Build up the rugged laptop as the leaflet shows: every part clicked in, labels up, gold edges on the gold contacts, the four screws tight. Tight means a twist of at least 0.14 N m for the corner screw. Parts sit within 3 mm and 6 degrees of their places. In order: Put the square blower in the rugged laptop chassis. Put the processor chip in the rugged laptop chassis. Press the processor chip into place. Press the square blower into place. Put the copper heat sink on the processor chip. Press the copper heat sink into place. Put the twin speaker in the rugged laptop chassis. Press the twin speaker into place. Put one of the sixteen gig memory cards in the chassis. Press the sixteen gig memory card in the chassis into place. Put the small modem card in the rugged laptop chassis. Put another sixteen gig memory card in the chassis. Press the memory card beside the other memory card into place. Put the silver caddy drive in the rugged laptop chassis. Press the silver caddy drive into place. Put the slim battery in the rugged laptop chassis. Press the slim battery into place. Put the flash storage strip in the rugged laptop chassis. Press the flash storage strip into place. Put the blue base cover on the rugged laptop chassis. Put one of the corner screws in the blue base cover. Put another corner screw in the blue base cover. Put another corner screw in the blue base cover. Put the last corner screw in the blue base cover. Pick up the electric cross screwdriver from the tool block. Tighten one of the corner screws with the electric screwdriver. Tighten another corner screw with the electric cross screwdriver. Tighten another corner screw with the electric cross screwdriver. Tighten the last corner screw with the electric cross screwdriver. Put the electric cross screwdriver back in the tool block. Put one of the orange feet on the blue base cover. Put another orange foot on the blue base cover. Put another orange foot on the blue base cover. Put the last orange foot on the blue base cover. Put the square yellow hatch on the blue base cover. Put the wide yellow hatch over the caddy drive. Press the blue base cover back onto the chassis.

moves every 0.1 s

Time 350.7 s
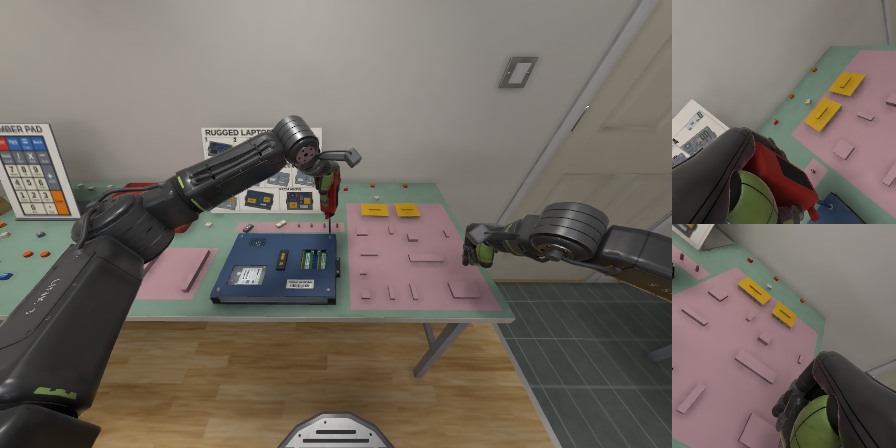C542 R573602332499600500499500600000t521544580i517546624m506543575r490541566l477539559e631554255 L495586373503600502466503406035t515479624i521428625m504429626r488434622l472432609e421557309 E500542

hold
hold
hold
hold
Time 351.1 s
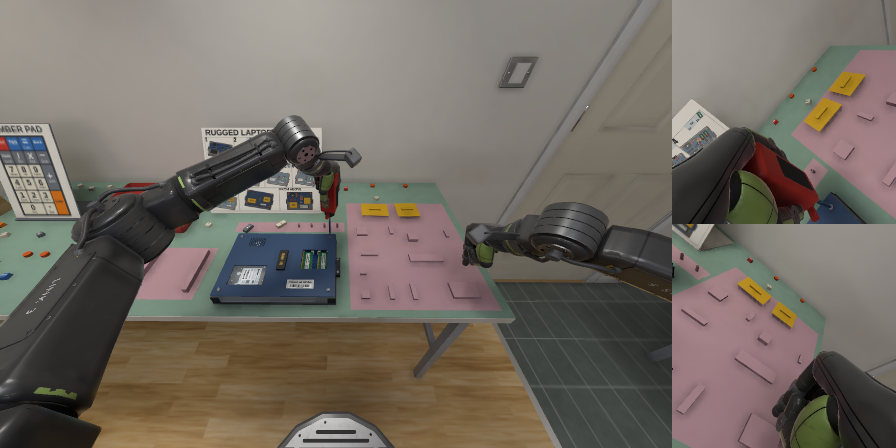C542 R573602332499600500499500600000t521544580i517546624m506543575r490541566l477539559e631554255 L495586373502600502466503406035t514479624i521428625m504429626r488434622l472432609e421557309 E500542

hold
L499504499
hold
hold
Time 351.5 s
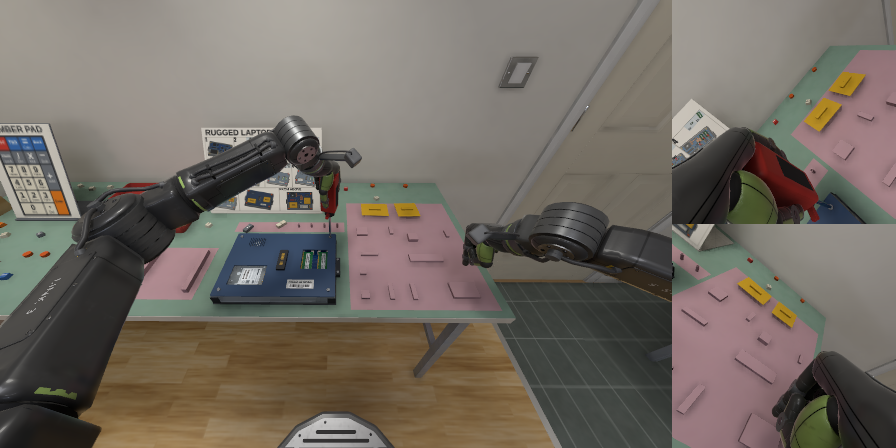C542 R573602332499600500499500600000t521544580i517546624m506543575r490541566l477539559e631554255 L495586373502600502466503406035t514479624i521428625m504429626r488434622l472432609e421557310 E500542

L498505499
hold
Lt502459484r500503499
hold
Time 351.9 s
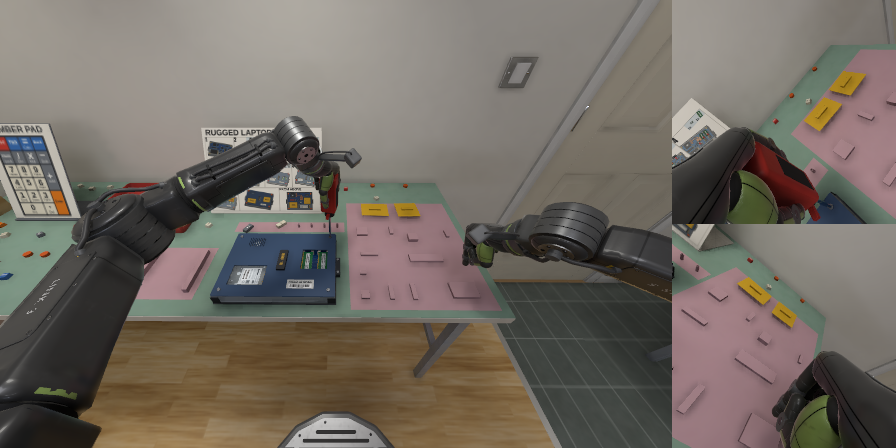C542 R573602332499600500499500600000t521544580i517546624m506543575r490541566l477539559e631554255 L495586373502600502466503406035t516479624i521427625m504429626r488435621l472432609e421557309 E500542

hold
L500504498t498459483r500499500
Lt494459483m501512496r500497501
hold
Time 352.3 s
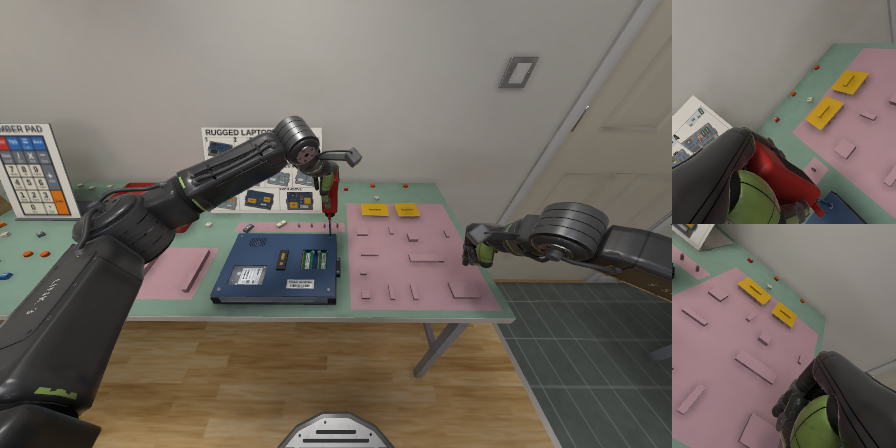C542 R573602332499600500499500600000t521544580i517546624m506543575r490541566l477539559e631554255 L494586373503600502468502405035t522479624i519427625m503431625r488436621l472432609e422557309 E500542

Lt492460483r500502499
hold
Lt491460483r500503499
hold
L500503498t490459483
hold
Lt489459483i501523493r501500500
L500501498
L500498499t488459483
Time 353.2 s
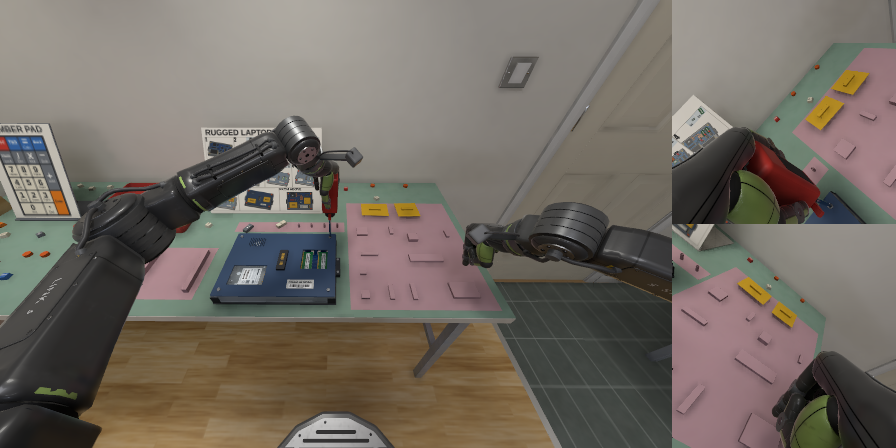C542 R573602332499600500499500600000t521544580i517546624m506543575r490541566l477539559e631554255 L495586373502600502469502405035t521479624i519427625m503431625r488437621l472432609e422557309 E500542

L500496499500500500500r500502500
L500496499501495500500
L499495499501492500500
L499495499500491500500t489460483r500501500
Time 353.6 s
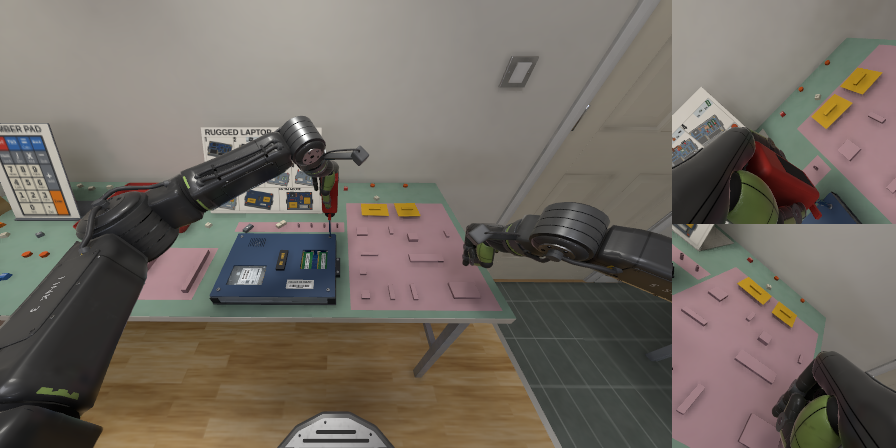C542 R573602332499600500499500600000t521544580i517546624m506543575r490541566l477539559e630554254 L495586373502600502479502402035t517479624i520427625m503430626r488435622l472432609e423556309 E500542

L499494499501491500500
L498493499501491500500
L498491499500494500500i501522494m502515495r501506498
L498487499
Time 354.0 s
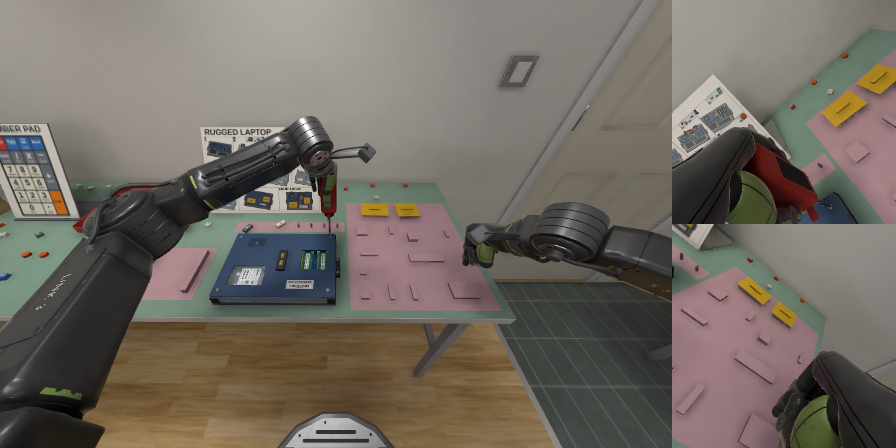C542 R573602332499600500499500600000t521544580i517546624m506543575r490541566l477539559e630554254 L495586372502600501491502400036t512479624i521427625m505428626r488433622l472432609e425556310 E500542

L499486498t496461484i500521494r501508497
L499486498501501500500t507460484m500516494r500506498
hold
hold
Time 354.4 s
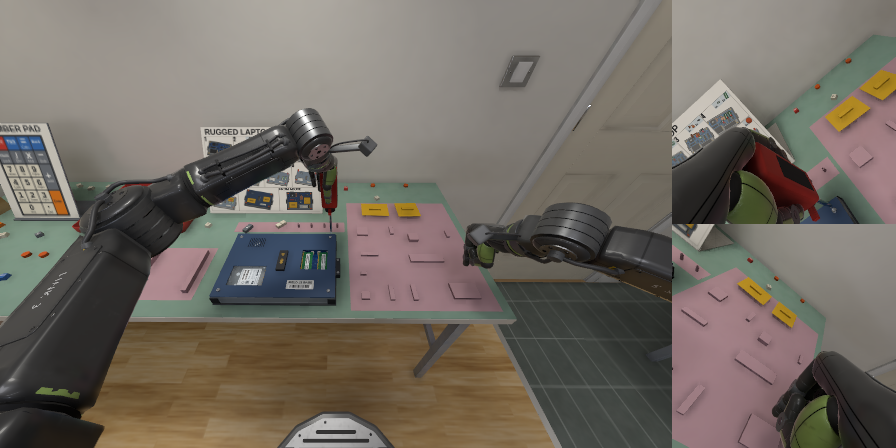C542 R573602331499600500499500600000t521544580i517546624m506543575r490541566l477539559e631554254 L495582373502600503491504400036t515479624i522427625m505429626r488435621l472432609e425554310 E500542

hold
B500502500
Lt503460484i498521494r500503499 B501507500
B503513500
